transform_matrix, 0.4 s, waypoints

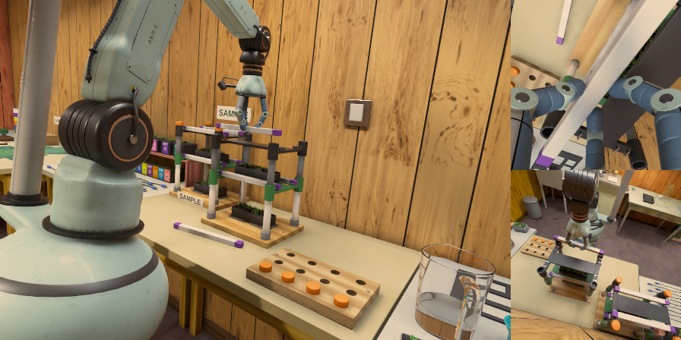R 442 61 346, -1 1 -100, 100 0 -1, 25, tips 0 -20 146, 18 11 147, -19 10 146. Base. Camera -312 -557 401, 78 60 -19, 62 -78 8
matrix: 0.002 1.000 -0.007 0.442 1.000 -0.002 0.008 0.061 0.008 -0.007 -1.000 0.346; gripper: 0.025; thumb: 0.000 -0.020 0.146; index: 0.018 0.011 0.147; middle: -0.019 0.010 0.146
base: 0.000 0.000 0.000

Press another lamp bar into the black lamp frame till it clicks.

matrix: 0.011 1.000 0.001 0.469 1.000 -0.011 0.006 0.064 0.006 0.001 -1.000 0.325; gripper: 0.011; thumb: 0.000 -0.012 0.143; index: 0.013 0.006 0.144; middle: -0.013 0.004 0.143
